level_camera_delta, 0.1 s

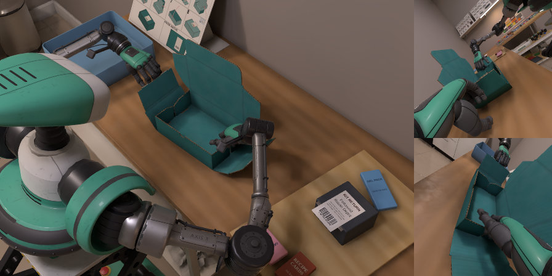R 14 1105 878, 2 100 -3, -49 4 87, 0, tips 65 96 80, 23 73 101, 5 76 107, -13 71 102, -31 63 88. L -270 1072 1163, 32 90 -28, -68 43 59, 37, tips 15 -21 124, 21 -72 125, 4 -74 125, -12 -74 122, -28 -76 109. Base. Camera 1157, -5 76 65, 100 6 0

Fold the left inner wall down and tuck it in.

R501509497497500499500t500500500i500500502m500501501r500500499l500500499 L527487476500500500501t500501500i500498500m500500500r500500500l500500500 B500500500
